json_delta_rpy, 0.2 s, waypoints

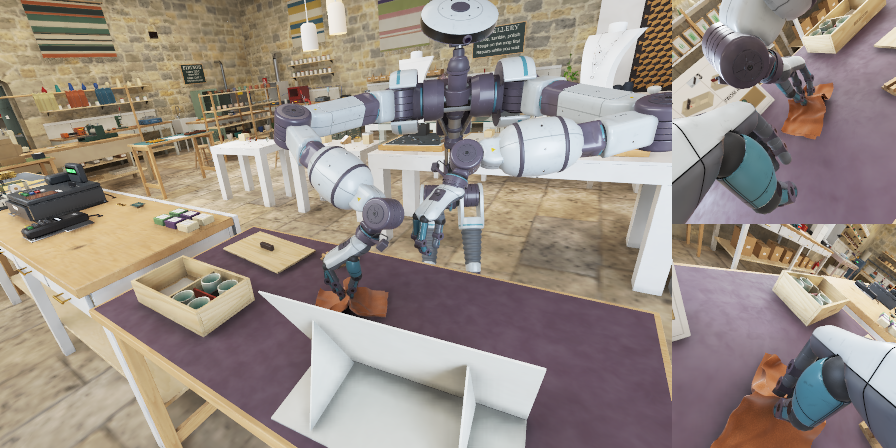R 709 -327 883, 1 -1 -100, 9 -100 2, 0, tips 20 42 154, 30 61 154, 6 64 155. L 589 -98 973, 0 0 -100, -77 64 0, 26, tips 21 -35 153, 30 -81 155, 6 -81 154. Base. Camera 1463 -105 1421, -88 -26 -39, -24 97 -11

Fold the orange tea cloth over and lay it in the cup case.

{"right": {"position": {"x": -0.6, "y": 0.5, "z": 26.2}, "rotation": {"roll": 0.0, "pitch": 0.1, "yaw": 0.0}, "thumb": {"thumb_x": 4.8, "thumb_y": 29.7, "thumb_z": -11.7}, "index": {"index_x": -1.9, "index_y": -18.3, "index_z": -8.6}, "middle": {"middle_x": 0.8, "middle_y": -9.4, "middle_z": -5.0}}, "left": {"position": {"x": -0.2, "y": -0.5, "z": 0.0}, "rotation": {"roll": 0.0, "pitch": 0.2, "yaw": 0.1}, "thumb": {"thumb_x": 0.3, "thumb_y": 0.0, "thumb_z": -0.6}, "index": {"index_x": 0.0, "index_y": -0.3, "index_z": 0.1}, "middle": {"middle_x": 0.0, "middle_y": -0.8, "middle_z": 0.0}}, "base": {"forward": -0.2, "left": -0.2, "turn_left": 0.0}}
